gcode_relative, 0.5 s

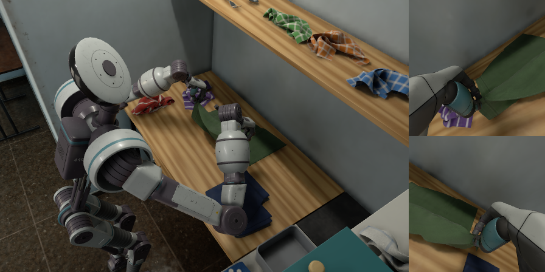R 674 -152 1035, -5 0 -100, 100 -2 -5, 0, tips 21 52 151, 30 71 154, 5 70 154. L 679 268 980, -8 1 -100, -100 1 8, 0, tips 23 -50 152, 30 -69 154, 7 -66 152. Base. Camera -124 -1005 2212, 39 58 -71, 84 -54 2

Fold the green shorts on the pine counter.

T1 G91 G1 X30.5 Y0.5 Z-18.6 A0.1 B2.0 C0.0 S0.0
T2 G91 G1 X20.3 Y0.2 Z-5.6 A-0.3 B2.4 C-0.3 S0.0
